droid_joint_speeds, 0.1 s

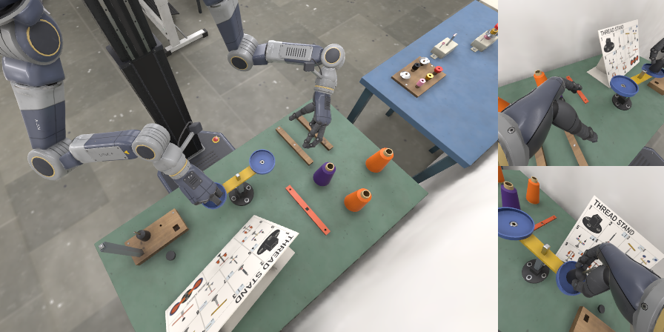R joints 54 33 -93 109 14 -72 42, 450 -77 207, -1 9 -100, 98 18 1, 25, tips 15 27 124, 23 65 125, 6 68 125, -10 43 56, -22 42 51. L joints 53 21 -21 81 58 -93 -28, 454 274 203, -16 -59 -79, -96 27 0, 96, tips 15 11 124, 24 -103 125, 6 -104 125, -10 -40 66, -22 -39 60. Torso joints 691. Base. Camera 699 -113 900, -33 23 -92, 61 79 -1

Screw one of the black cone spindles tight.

[-1.53, -0.18, 1.00, -0.36, -0.98, -1.43, 1.91, 0.90, 0.003, 0.023, -0.005, -0.002, -0.016, -0.007, 0.005, -0.011, -0.008, 0.000, 0.000, 0.000, 0.000, 0.000, 0.000, 0.00, 0.00, 0.00, 0.00, 0.00, 0.00, 0.01, 0.00, 0.000, 0.000, 0.000, 0.000, 0.000, 0.000, 0.000, 0.000, 0.000, 0.000, 0.000, 0.000, 0.000, 0.000, 0.000, -0.001, 0.000, 0.000, 0.00]
